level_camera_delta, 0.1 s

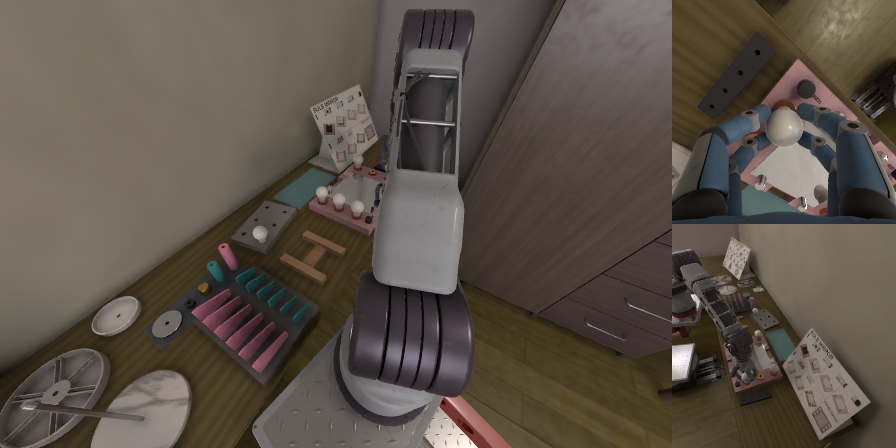R 219 489 791, 0 100 0, 16 0 -99, 28, tips 18 -22 146, 18 22 146, -18 22 146, -18 -22 146. Base. Camera 571, 0 72 70, 100 0 0

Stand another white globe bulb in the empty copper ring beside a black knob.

R500500500500446500509t500495500i500505500m500506500r500495500 B500500500
